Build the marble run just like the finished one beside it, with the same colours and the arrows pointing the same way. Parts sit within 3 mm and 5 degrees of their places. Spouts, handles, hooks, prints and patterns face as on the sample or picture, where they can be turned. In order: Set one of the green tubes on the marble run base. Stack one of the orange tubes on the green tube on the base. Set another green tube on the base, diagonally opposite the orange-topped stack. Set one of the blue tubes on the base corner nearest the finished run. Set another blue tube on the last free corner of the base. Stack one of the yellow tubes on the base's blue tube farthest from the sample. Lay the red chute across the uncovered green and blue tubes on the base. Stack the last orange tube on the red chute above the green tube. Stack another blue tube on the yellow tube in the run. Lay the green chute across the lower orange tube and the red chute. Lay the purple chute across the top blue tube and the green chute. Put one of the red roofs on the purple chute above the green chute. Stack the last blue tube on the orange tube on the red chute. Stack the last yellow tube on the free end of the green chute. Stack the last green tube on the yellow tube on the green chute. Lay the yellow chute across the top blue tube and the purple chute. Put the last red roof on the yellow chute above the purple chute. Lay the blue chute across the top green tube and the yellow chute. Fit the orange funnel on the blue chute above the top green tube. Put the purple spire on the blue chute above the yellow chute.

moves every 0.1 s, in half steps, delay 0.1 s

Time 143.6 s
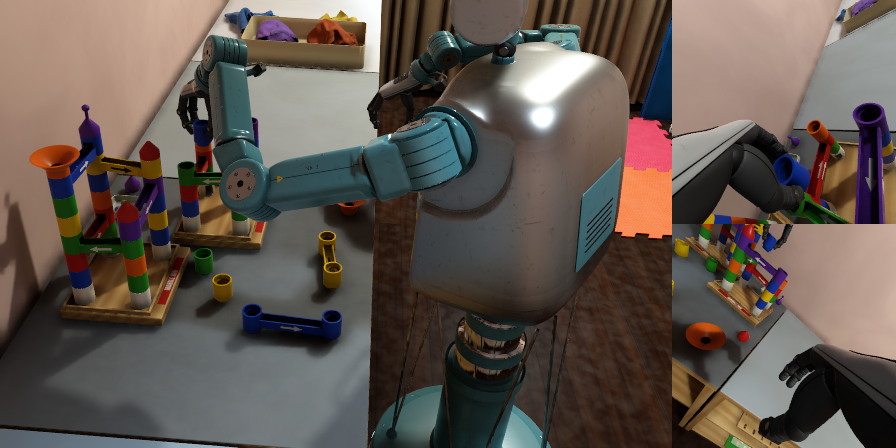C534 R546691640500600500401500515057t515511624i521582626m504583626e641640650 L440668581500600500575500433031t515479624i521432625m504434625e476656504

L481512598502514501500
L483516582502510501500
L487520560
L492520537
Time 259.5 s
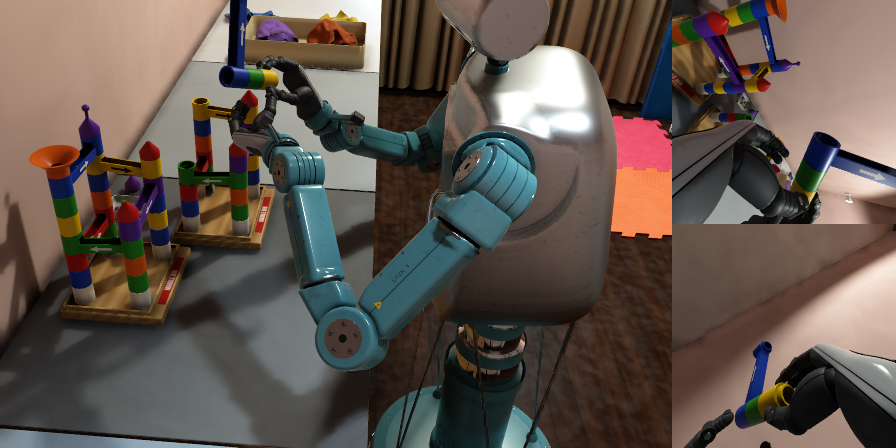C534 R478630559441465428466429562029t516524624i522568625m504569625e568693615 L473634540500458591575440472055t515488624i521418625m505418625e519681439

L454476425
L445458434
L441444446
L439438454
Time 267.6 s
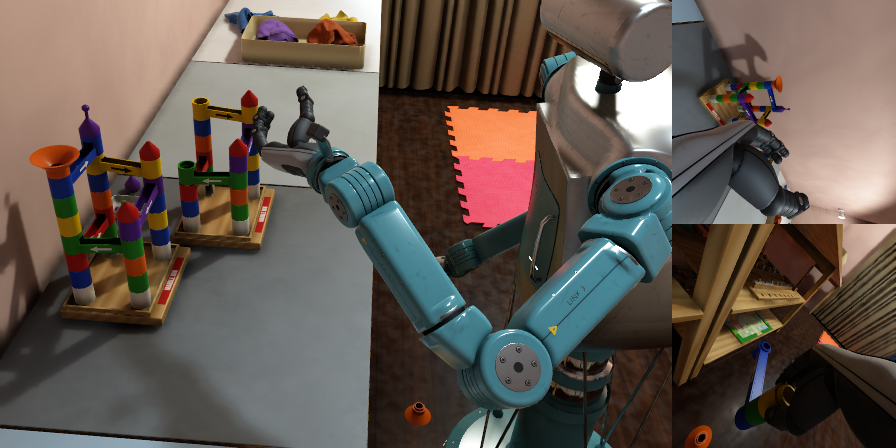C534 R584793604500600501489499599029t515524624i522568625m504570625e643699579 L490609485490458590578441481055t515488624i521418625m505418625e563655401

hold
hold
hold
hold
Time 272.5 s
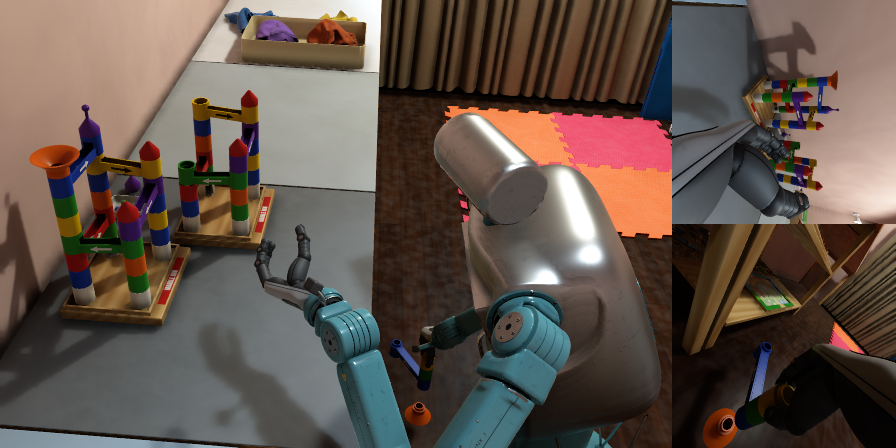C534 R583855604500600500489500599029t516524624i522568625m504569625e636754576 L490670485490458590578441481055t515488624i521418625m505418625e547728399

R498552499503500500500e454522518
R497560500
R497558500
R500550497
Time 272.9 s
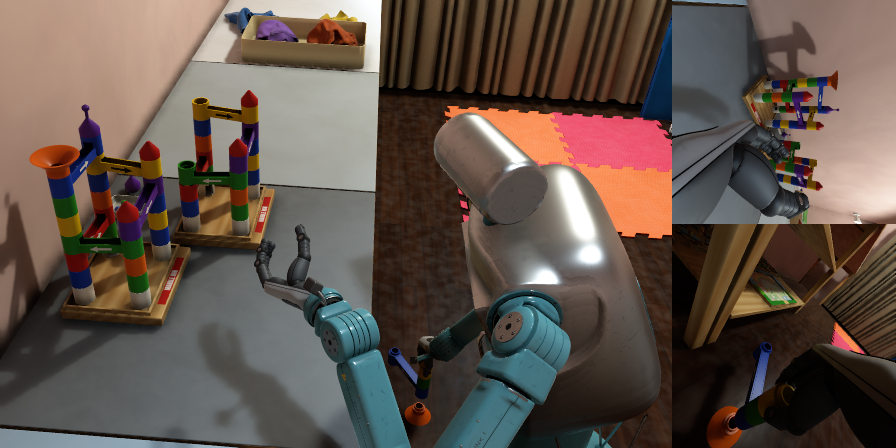C534 R583866604500600502489498599029t516524624i522568625m504569625e627759580 L490670485490458590578441481055t515488624i521418625m505418625e547728399

R500540497501500498500
R500528500
R500518500
R500510500
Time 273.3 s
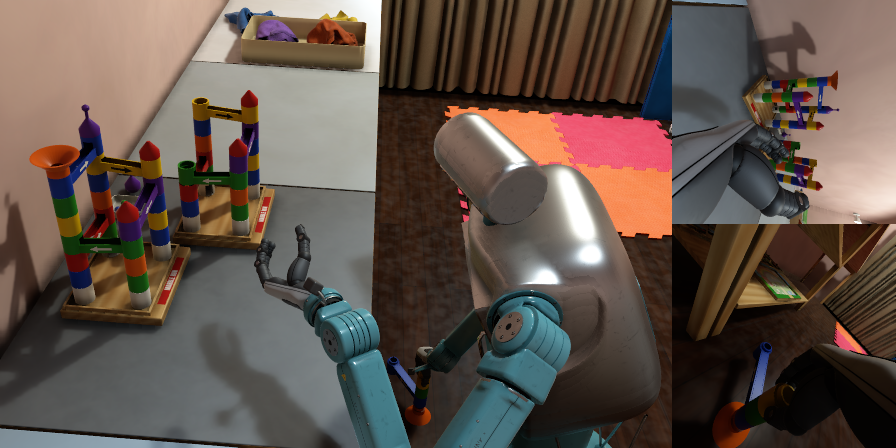C534 R582875604501600502489498599029t516524624i522568625m504569625e617762578 L490670485490458590578441481055t515488624i521418625m505418625e547728399

hold
hold
hold
hold
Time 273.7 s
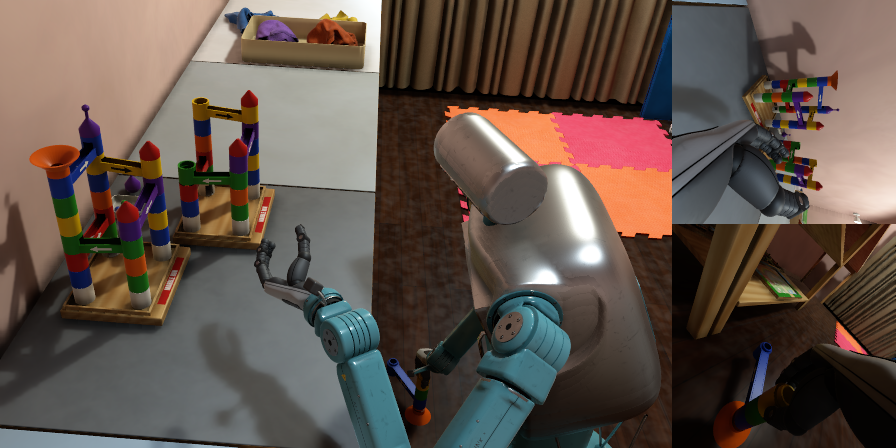C534 R582876604501600502489498599029t516524624i522568625m504569625e615763577 L490670485490458590578441481055t515488624i521418625m505418625e547728399

R502504501t501523493
R502508501
R500510500502500501500
R500508500
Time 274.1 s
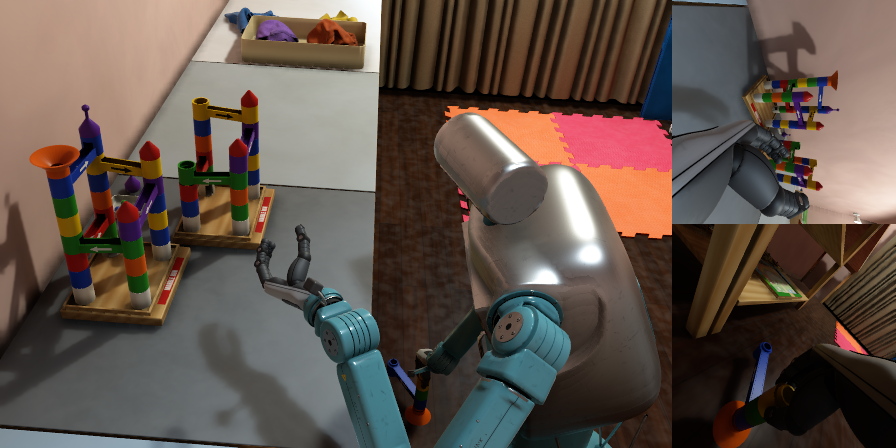C534 R583877604501600502489498599029t516524624i522568625m504569625e614763577 L490670485490458590578441481055t515488624i521418625m505418625e547728399

R500508500
R501510498t502526492i499484495m500489496
R501512498t502529490i498482494m500487495
R501512498t502532489i498480493m501486495
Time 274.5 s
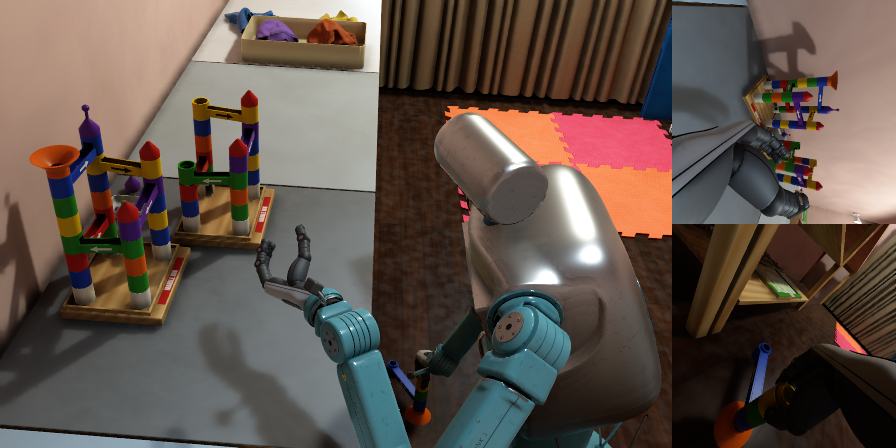C534 R583878604500600503489497599029t516524624i522568625m504569625e611764577 L490670485490458590578441481055t515488624i521418625m505418625e547728399

R501510498
R500500500
hold
hold
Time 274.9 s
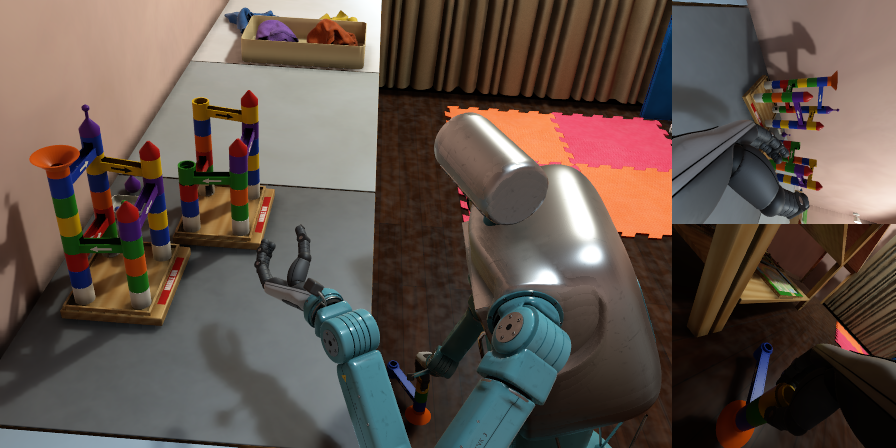C534 R582879604500600503489497599029t516524624i520567625m504569625e609764576 L490670485490458590578441481055t515488624i521418625m505418625e547728399

hold
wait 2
R502498501
R502492501
R502488501t502529490i500482495m500488496
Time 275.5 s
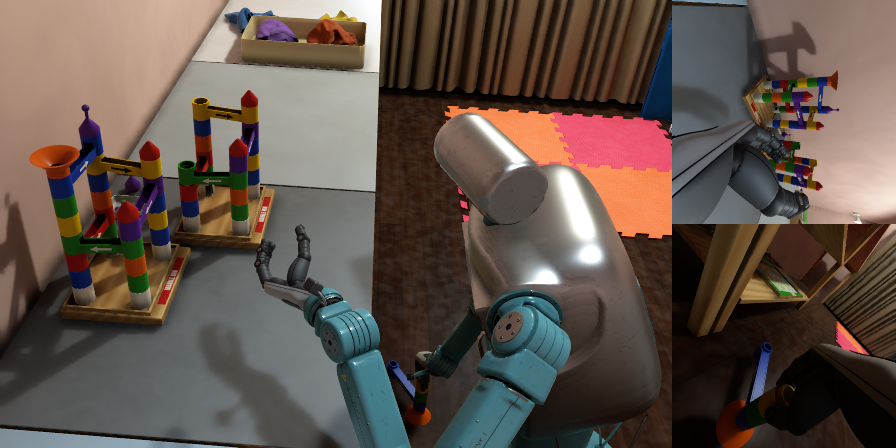C534 R582879604500600503489497599029t516524624i520567625m504569625e610764577 L490670485490458590578441481055t515488624i521418625m505418625e547728399

R500486500t501523494i500487497m500490497
R500486500
R500488500
R502492501t501523493i499486496
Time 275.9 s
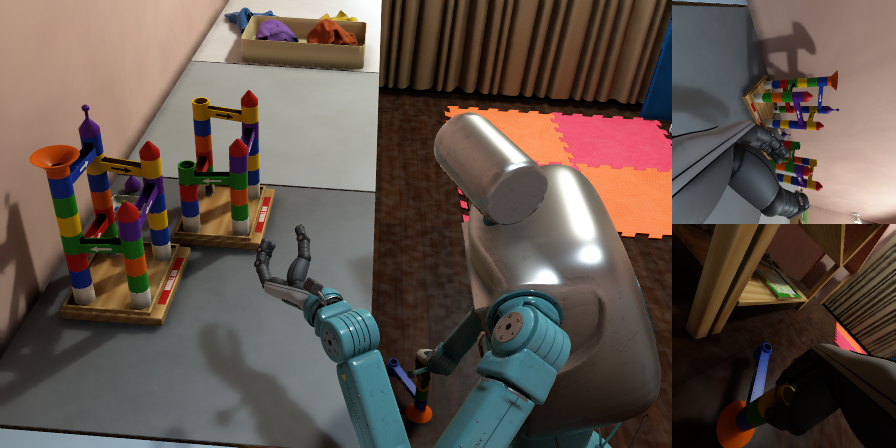C534 R582876604500600503489497599029t515524624i521568625m504569625e614763577 L490670485490458590578441481055t515488624i521418625m505418625e547728399

hold
hold
hold
hold
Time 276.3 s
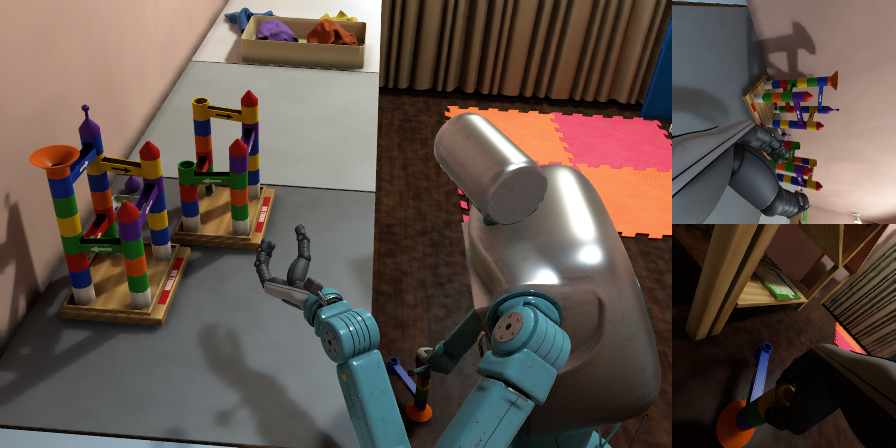C534 R582875604500600503489497599029t515524624i521568625m504569625e616763577 L490670485490458590578441481055t515488624i521418625m505418625e547728399

hold
R501502498
hold
hold
hold
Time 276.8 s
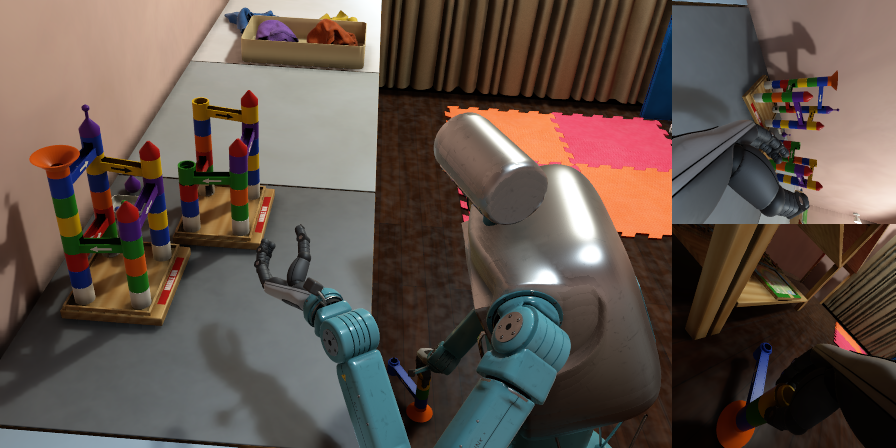C534 R583876604500600503489497599029t515524624i521568625m504569625e615763577 L490670485490458590578441481055t515488624i521418625m505418625e547728399

hold
R498494499 L500494500
R497486500e503488492 L503484500e502488504
R497476500e502478487 L504474501e508478506
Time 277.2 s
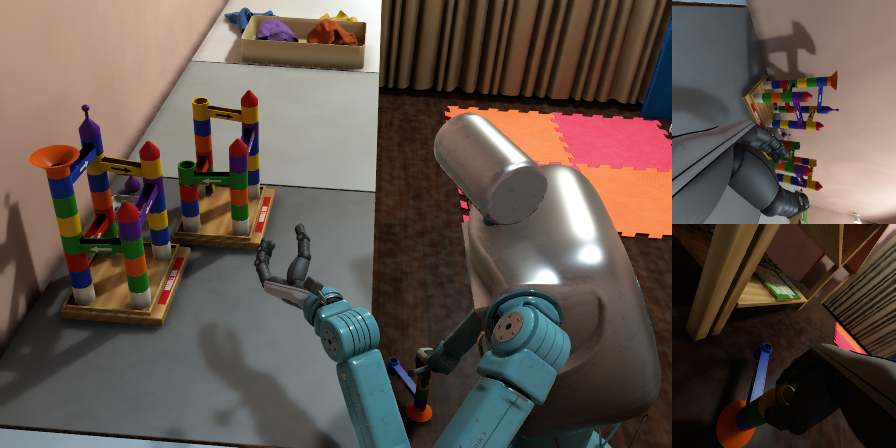C534 R582875604500600503489497599029t515524624i521568625m504569625e616763577 L490670485490458590578441481055t515488624i521418625m505418625e547727399

R497466500e502468487 L506464499500500503500e512468507
R499458502e508462489 L503458500e510460507
R498450499500500503500e517458488 L500450500e506454509
R498446499e521456486 L502446501e503450510
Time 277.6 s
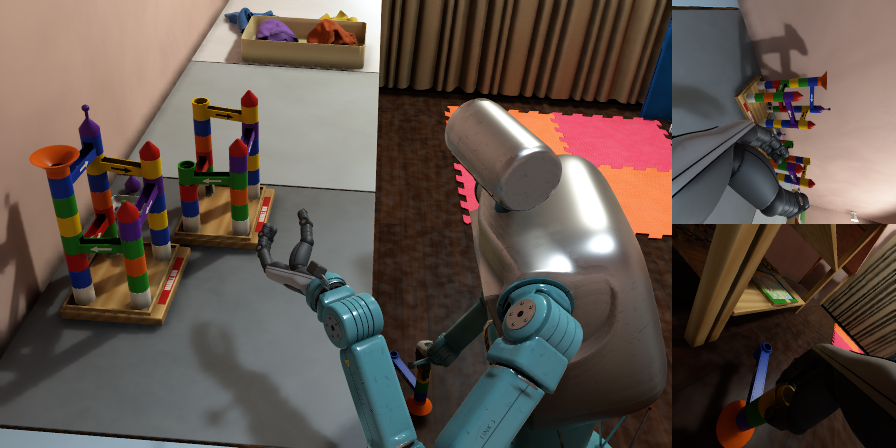C534 R582867604500600503489497599029t515524624i521568625m504569625e617757575 L491661485491458590579442481055t515488624i521418625m505418625e549721401

R500452500500500500500e513458490 L500452500e507452508
R500456500e504460491 L500458500e511456506
R500458500e503460492 L500460500e512456507
R500456500e505460494 L501458498e510456507
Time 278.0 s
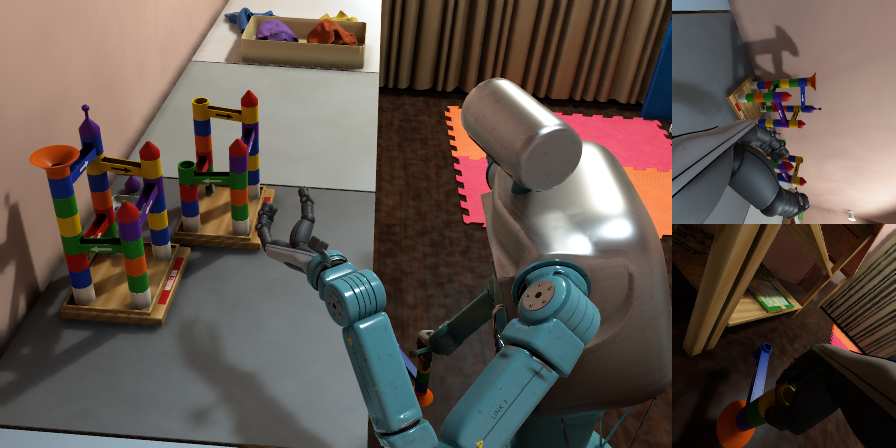C534 R581857604499600503489497599029t515524624i521568625m504569625e620748572 L491650485491458590579442481055t515488624i521418625m505418625e550711402

R500456500e506460492 L500456500e510456507
R500458500e502460494 L500458500e510456507
R500458500t500523493e502460494 L500458500e510456507
R500458500e502460494 L500460500e511456506
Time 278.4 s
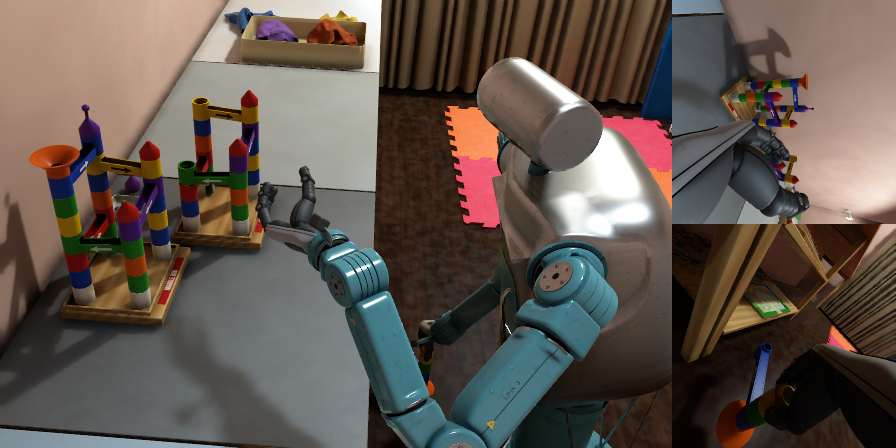C534 R581848604499600503489497599029t515524624i521568625m504569625e621739571 L491641485491458590579442481055t515488624i521418625m505418625e552701404

R501460498e501460496 L500462500e511456506
R502458501e502460494 L500458500e510456507
R500458500e501460496 L498460499e510456507
R502458501e502458494 L500460500e510456507
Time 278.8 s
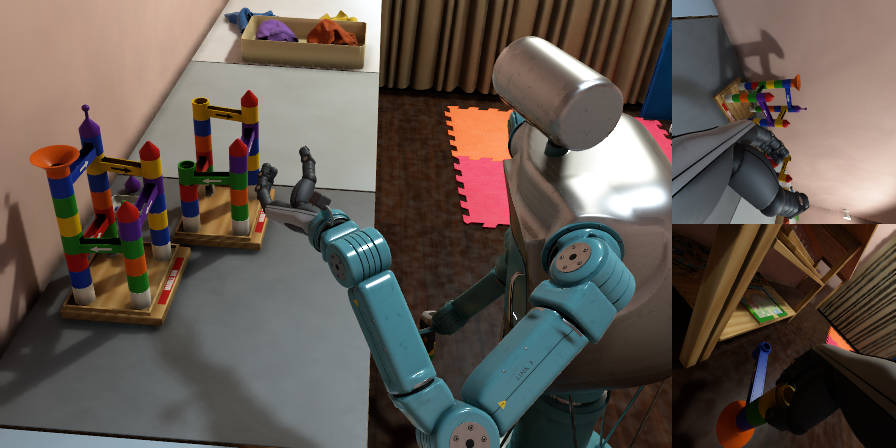C534 R581839604499600503489497599029t514524624i521568625m504570626e621731570 L491632485491458590579442481055t515488624i521418625m505418625e554692405

R500460500e498460496 L500462500e511458508
R501460498e498458496 L500460500e508458509
R501458498e502458494 L497458500e508456509
R500458500e499458494 L497460500e508456509
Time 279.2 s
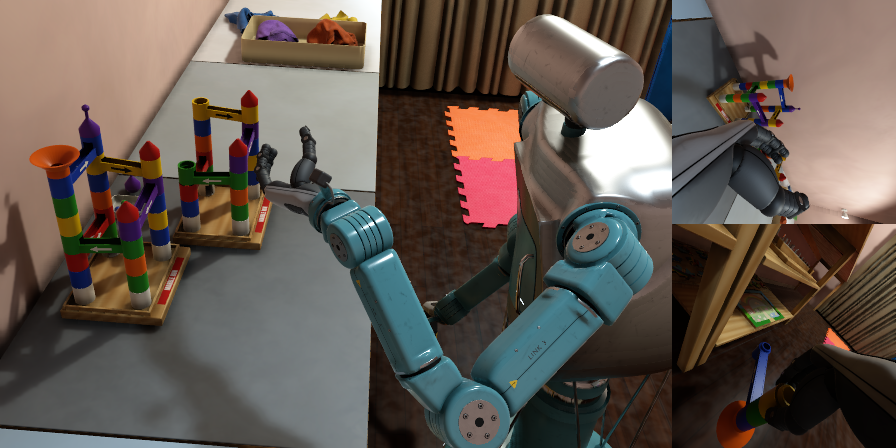C534 R582830604499600503489497599029t514524624i521568625m504570626e621722569 L491624485491458590579442481055t515488624i521418625m505418625e556683407

R502458501e498458496 L498462499e510456507
R502458501e498458496 L498462499e510456507
R503458500e498458496 L498460499e508456509
R501460498e494456495 L499462502e507456510
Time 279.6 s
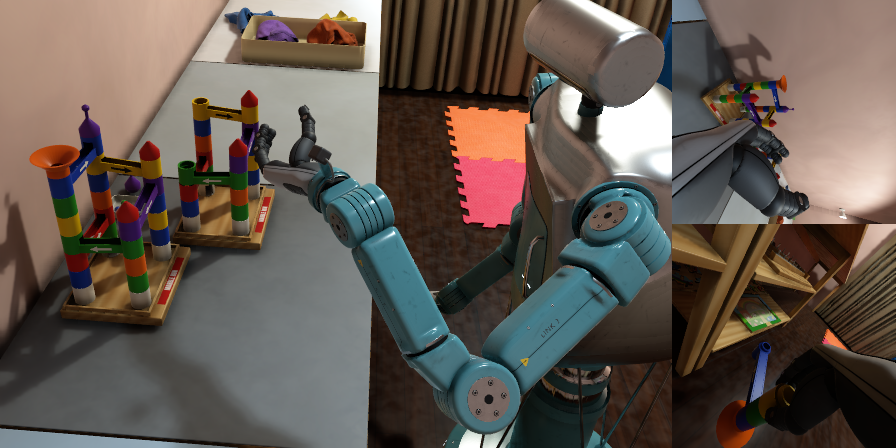C534 R582821604500600503489497599029t514524624i521568625m504570626e621713568 L490615485491458590579442481055t515488624i521418625m505418625e558674409

R500464500501500498500e482456501 L499468502500500497500e510460510
R503474500e472460507 L497476500e511468508
R503484502e481474506 L496486499e507482508
R503494500e494490498
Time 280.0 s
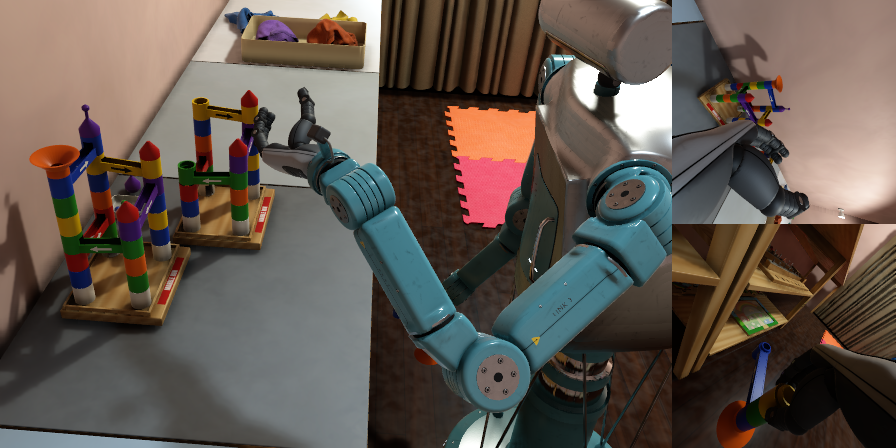C534 R583815604500600503489497599029t514524624i521568625m504570626e618704568 L490609485490458590578441481055t515488624i521418625m505418625e560665411

hold
hold
hold
hold
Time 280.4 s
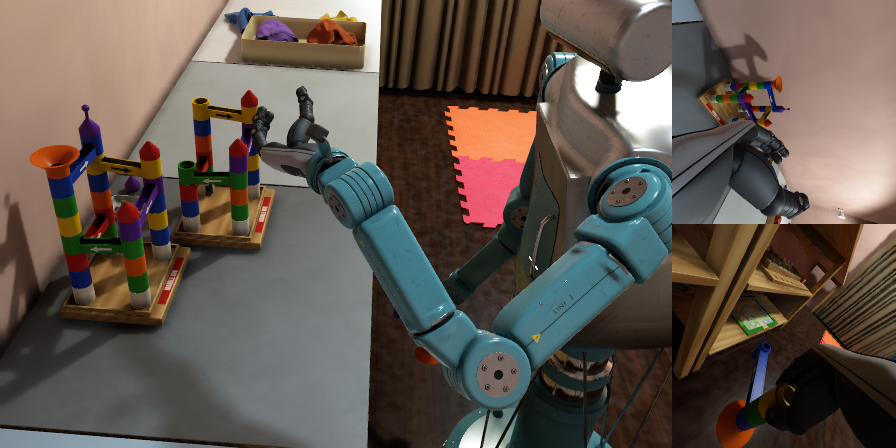C534 R583815604500600503489497599029t514524624i521568625m504570626e617703568 L490609485490458590578441481055t515488624i521418625m505418625e561665411

L500500500
Rt502522494m501489496
hold
hold
R501490518506502502500
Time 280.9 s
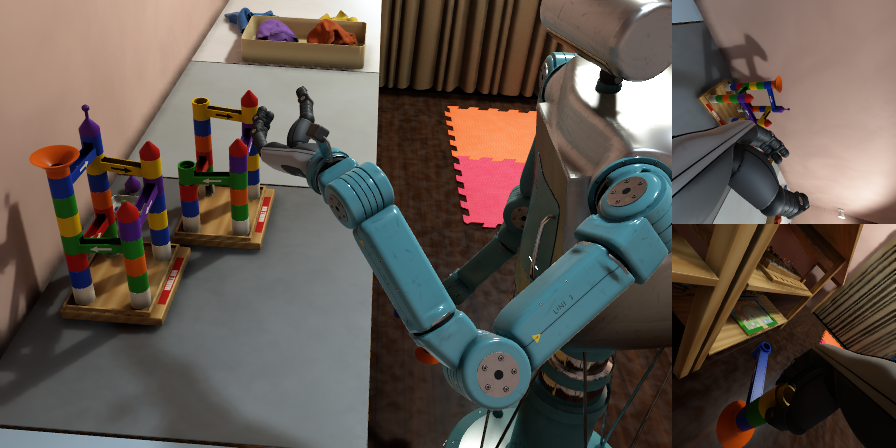C534 R583815604500600503489497599029t514524624i521568625m504569625e617703568 L490609485490458590578441481055t515488624i521418625m505418625e561665411

R503478540515504504500e522502511
R506464562524506508500e531502516
R509454572530508510500e534500515
R510442580533508512500e536498512
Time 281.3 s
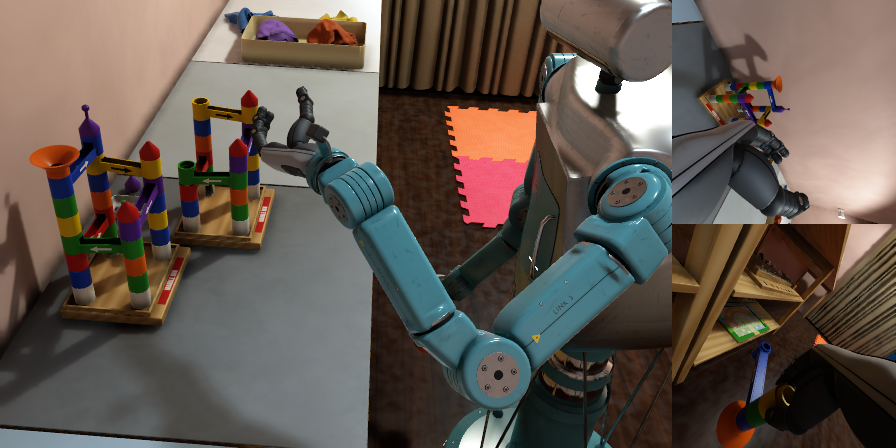C534 R583810611498599513492487599029t514524624i521567625m504569625e621703570 L489609485490458590578441481055t515488624i521418625m505418625e561665411

R513436580535506514500e538498513
R516430579536506512500e541496516
R515426574536504515500
R514422568536502515500
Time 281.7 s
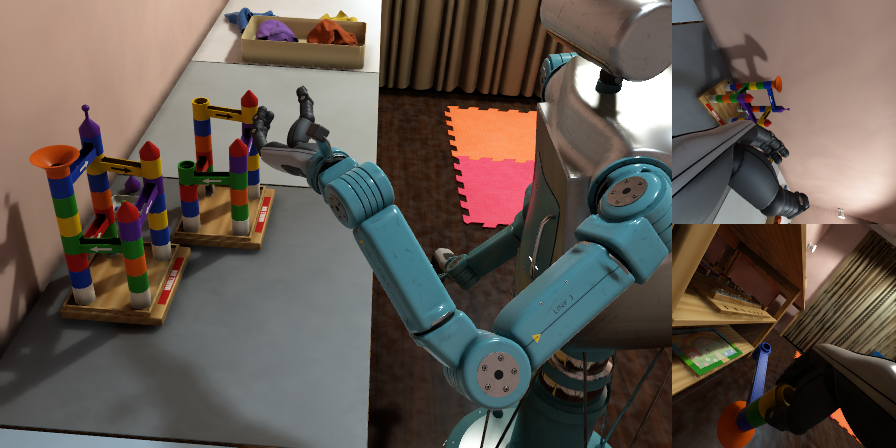C534 R586797629490593537499463593029t514524624i521567625m504569625e629703573 L490609485490458590578441481055t515488624i521418625m505418625e561665411

R515418564536500515500
R514414558536498515500t503523493
R513410552535496516500
R512408547535494516500
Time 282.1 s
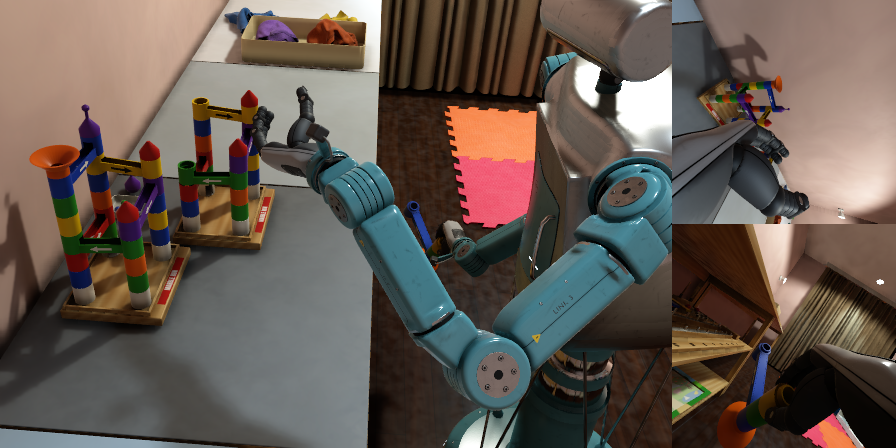C534 R588779643481579559504441581029t515524624i521567625m504569625e638701576 L490609485490458590578441481055t515488624i521418625m505418625e561665411

R510404543535494516500
R508402536535492516500
R506400529534488515500
R503398522534484515500
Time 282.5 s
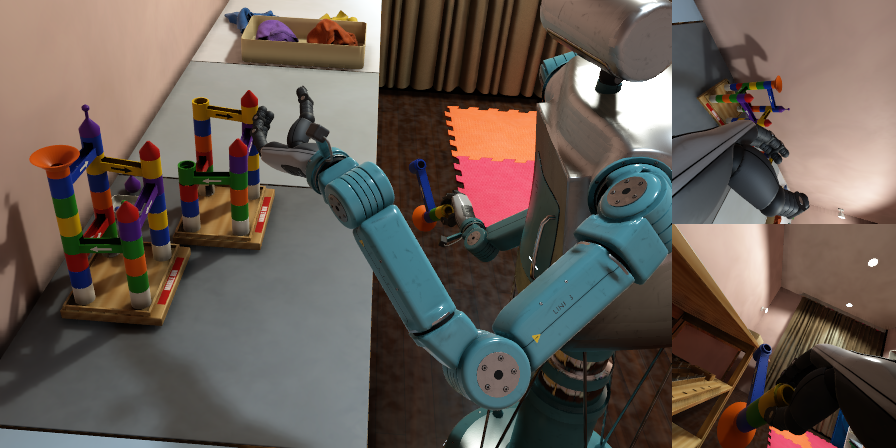C534 R590759653470559575509424564029t515524624i521568625m504569625e647698579 L490609485490458590578441481055t515488624i521418625m505418625e561665411

R499398514534482515500
R494396505534480515500
R488396499531478516500t502525492i500485495
R483398490528476516500t502528491i500483494m501488496
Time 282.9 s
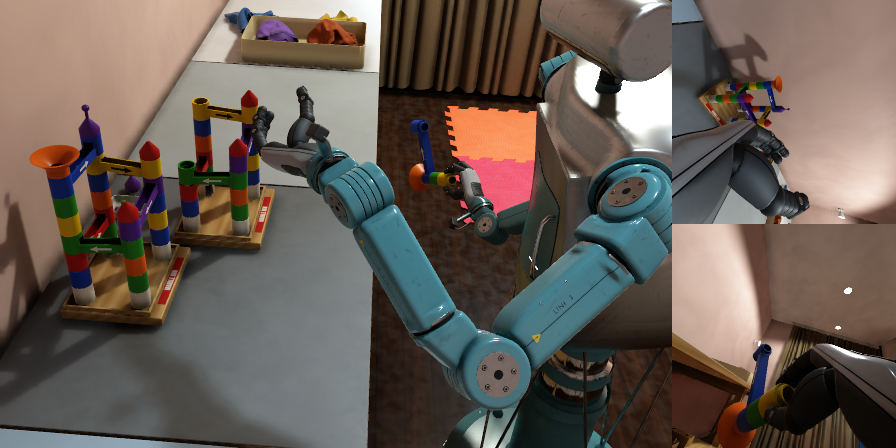C534 R589736656454537581511412546029t515524624i521568625m504569625e656693584 L490609485490458590578441481055t515488624i521418625m505418625e561665411

R477402480526474515500t502531489i499481493m501487495
R469406472525470514500t503532488i499480493e526470535
R464410465522468514500e521470538
R457418458516466515500i499481493e516474535
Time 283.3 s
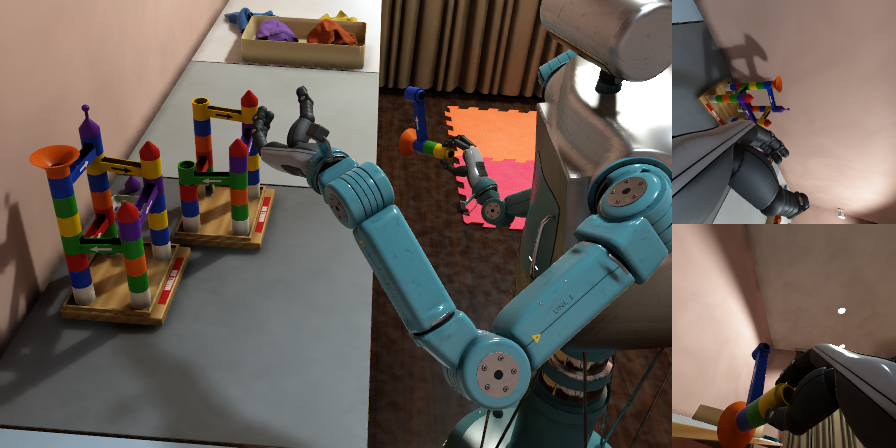C534 R584714652436516575513406531029t515524624i521567625m505569625e664687590 L490609485490458590578441481055t515488624i521418625m505418625e561665411

R451426448514466515500e509480532
R445434444509464514500
R440440440505464514500
R437448438500464513500
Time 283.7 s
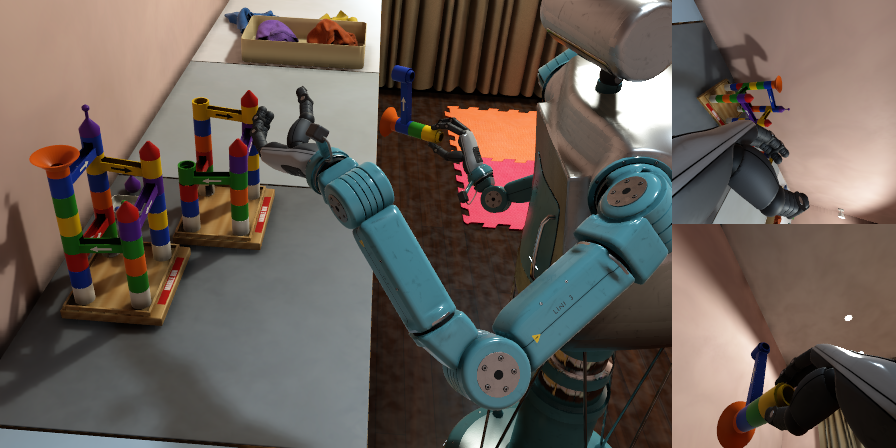C534 R573698641419502558516405526028t515524624i522567625m505569625e666682596 L489609485490458590578441481055t515488624i521418625m505418625e561665411

R434454435496466512500
R430458433493466512500
R430460433490466513500
R430460433488468513500
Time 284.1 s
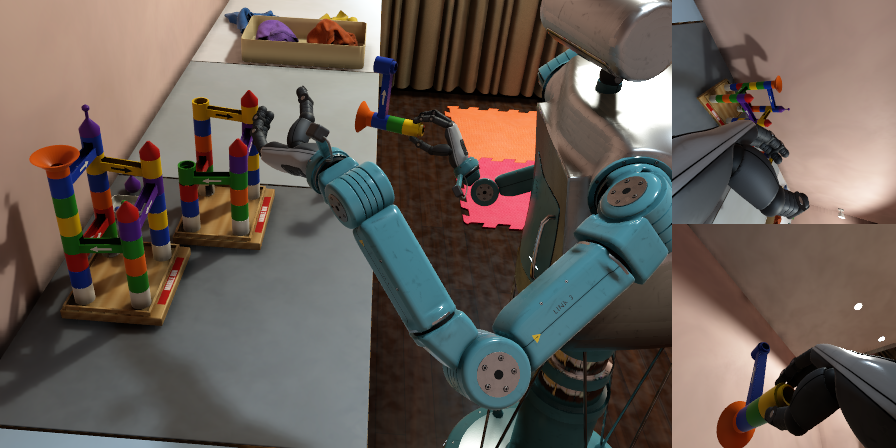C534 R558687627407496536517407532028t515524624i522567625m505569625e662683601 L490609485490458590578441481055t515488624i521418625m505418625e561665411

R432460431484468511500
R433460430484466511500e454518515
R433460430483466512500e448518516
R436460429483466510500
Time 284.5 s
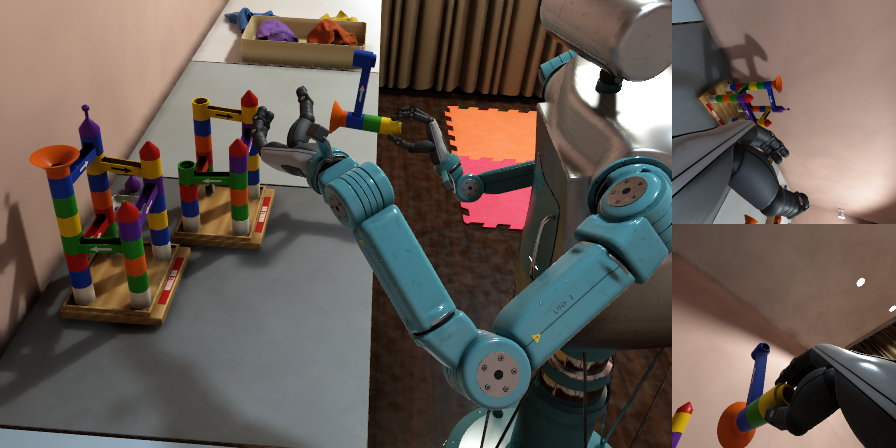C534 R543679611402490514516412546028t515524624i522567625m505569625e654687603 L490609485490458590578441481055t515488624i521418625m505418625e561665411

R440456427483466510500
R444454425484464511500
R445452424484464511500t505532488
R449450424486464509500
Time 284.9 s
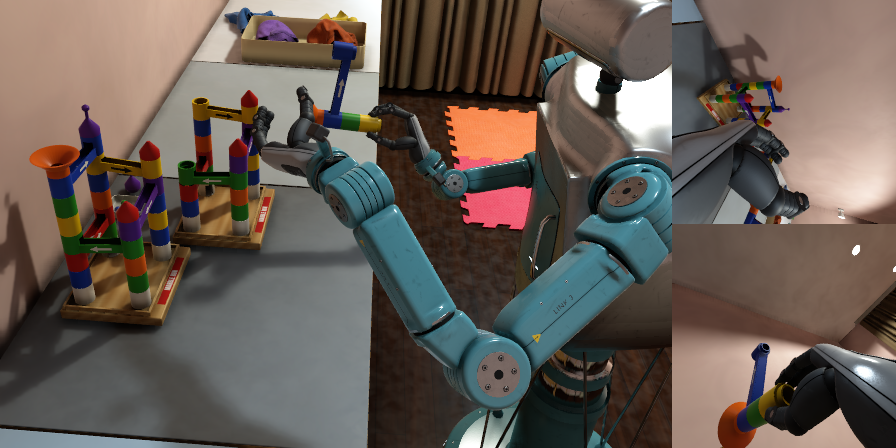C534 R530669595402483491509420559028t515524624i522567625m505569625e642691604 L490609485490458590578441481055t515488624i521418625m505418625e561665411

R453448422487464508500
R460446420488462506500
R464444418490462507500
R470442417490462507500
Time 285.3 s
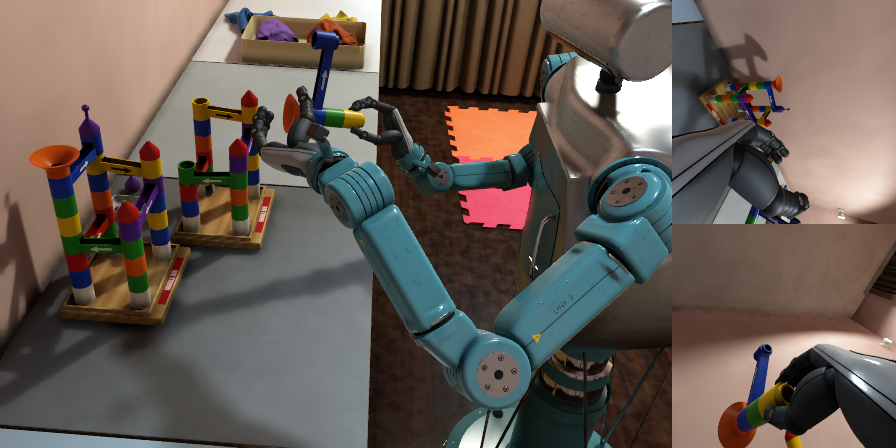C534 R520658577409475468496427568028t517524624i522567625m505569625e630694603 L490609485490458590578441481055t515488624i521418625m505418625e561665411

R475442416492462507500
R481442416494462505500e436498499
R485442416495460506500e436494499
R492442414498460506500e438494496
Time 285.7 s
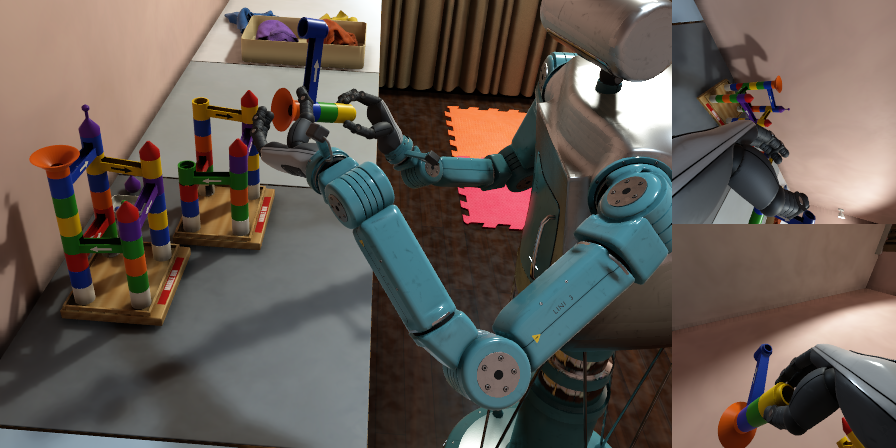C534 R515646558422468446480431569028t517524624i522567625m505569625e616696601 L490609485490458590578441481055t515488624i521418625m505418625e561665411

R498446416499462504500
R501454428499466504500
R505464444500472503500
R504474461502480501500
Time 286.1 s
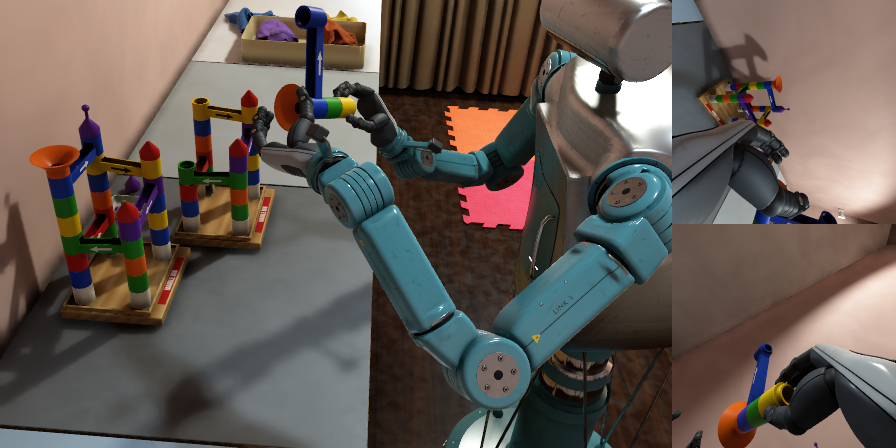C534 R515634540440465428465431563028t517524624i522567625m505569625e604694599 L490609485490458590578441481055t515488624i521418625m505418625e561665411

R505482474502488501500t501526492i498485495m500489496
R504490485500494503500t501522494i498487496m500490497
R502496494
R501500498500498500500t501523493
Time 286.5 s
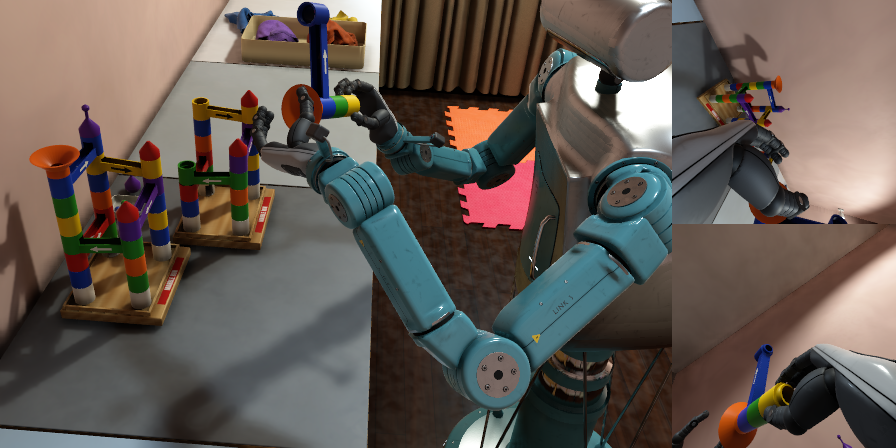C534 R516630534449465422459430558029t517524624i521567625m504569625e600693599 L490609485490458590578441481055t515488624i521418625m505418625e561665411

R500500500
hold
hold
hold
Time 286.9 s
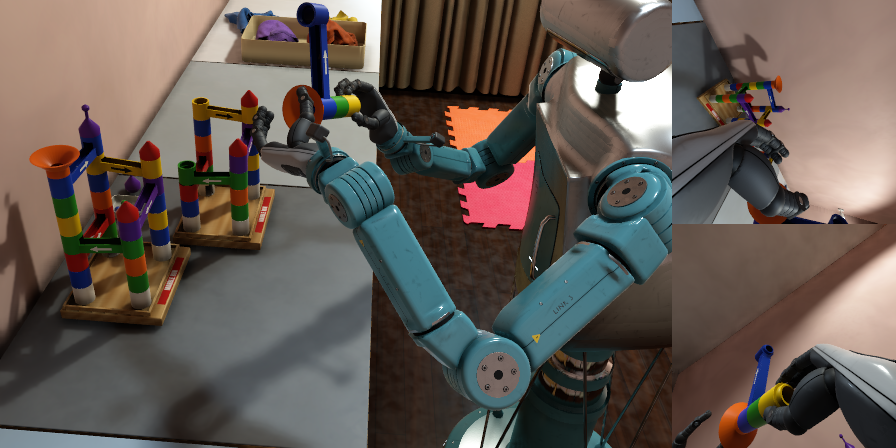C534 R516630534449465421459430558029t517524624i521567625m504569625e600693599 L490609485490458590578441481055t515488624i521418625m505418625e561665411

hold
B507499498
Rt500523493m501491497 B520497493
B534494487
B546492483
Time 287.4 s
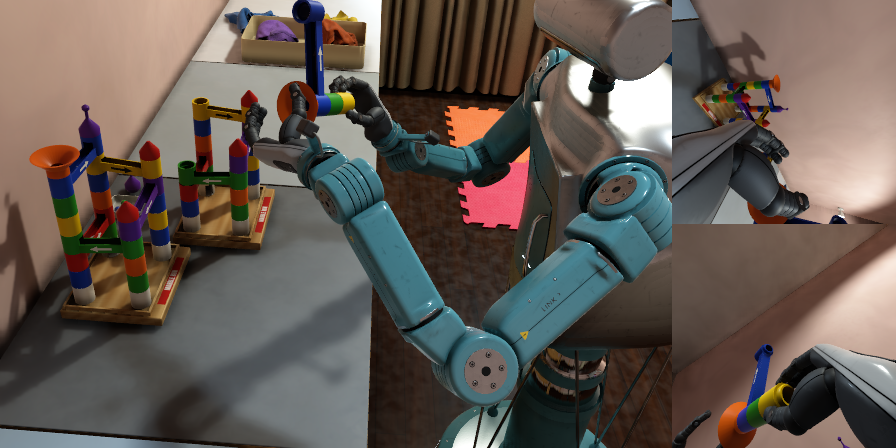C534 R512630536448465422460430558029t516524624i521567625m504569625e597693600 L484609488491458590578441480055t515488624i521418625m505418625e556665413

Rt500527492i499485495m500490497 B554490481
Rt501530490i499482494m500489496 B557489480
Rt502533488i499480493m501487495 B555490481
B549492483
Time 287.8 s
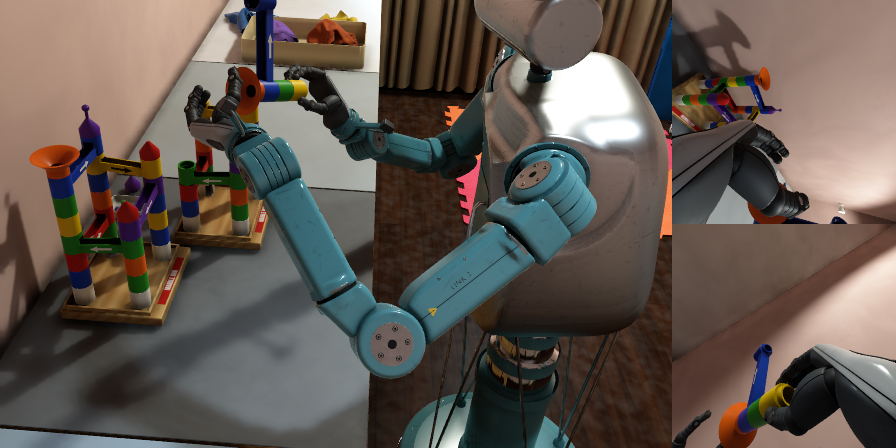C534 R490630550443465425463430561029t515524624i521567625m504569625e580693608 L459609504497458591577441475055t515488624i521418625m505418625e529665423

B538493486
B525495490
B510498496
hold
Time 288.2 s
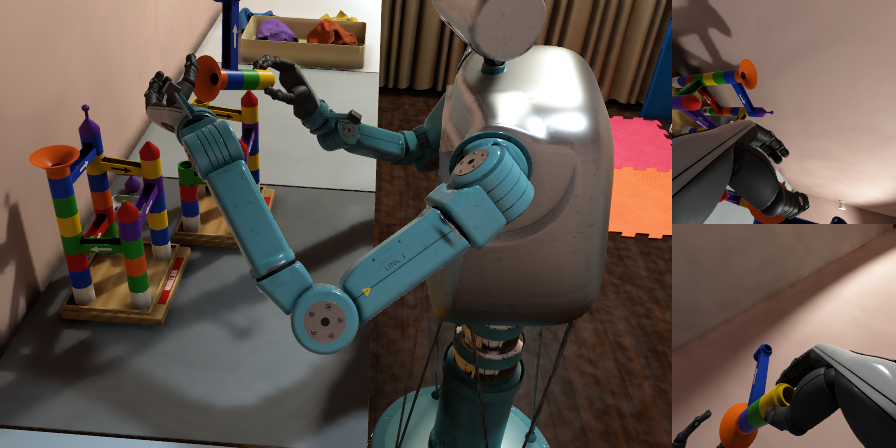C534 R476630560441465427465430562029t515524624i521567625m505569625e567693615 L444609515500458591576441472055t515488624i521418625m505418625e508665433

hold
hold
hold
hold
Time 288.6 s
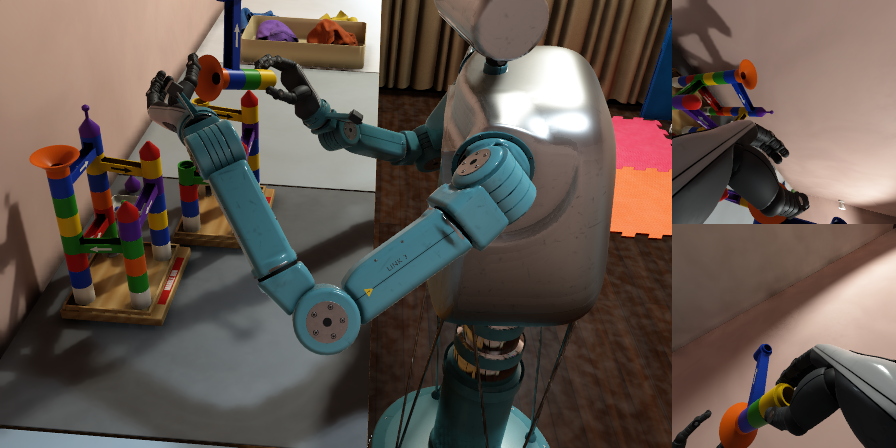C534 R477630559441465427465430562029t515524624i521567625m505569625e567693615 L445609514500458591576441473055t515488624i521418625m505418625e508665432

hold
hold
hold
L512518501
L528538503
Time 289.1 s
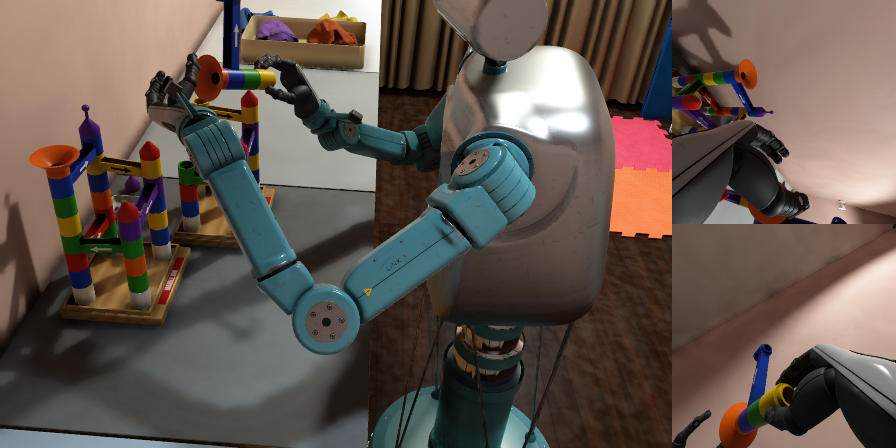C534 R477630559441465427465430562029t515524624i521567625m505569625e567693615 L445609514500458591576441473055t515488624i521418625m505418625e508665433

L540558507495500496500
L550570513490498490500
L556574525484498485500
L560570540482500484500
